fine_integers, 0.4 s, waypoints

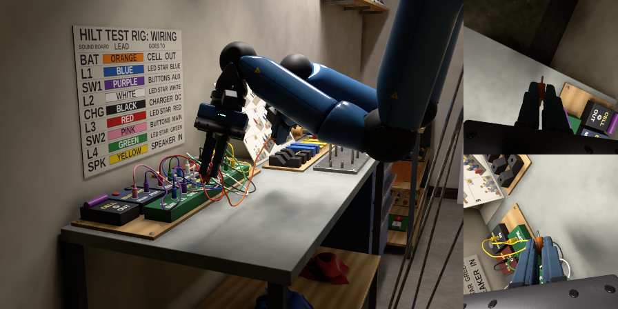R 461 -110 1002, 34 -50 -79, -77 34 -55, 11. L 473 262 999, 13 36 -93, 94 24 22, 11. Base. Camera 42 1092 1236, 41 -89 -22, -91 -42 -1
46083,-10992,100166,-14792,25346,-9947,1109,47265,26221,99885,-17827,-23817,-5589,1099,0,0,0

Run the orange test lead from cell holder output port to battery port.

50625,-915,102085,-10730,23516,-8057,34,55336,25631,102695,-17921,-27375,-3445,0,7,2,1
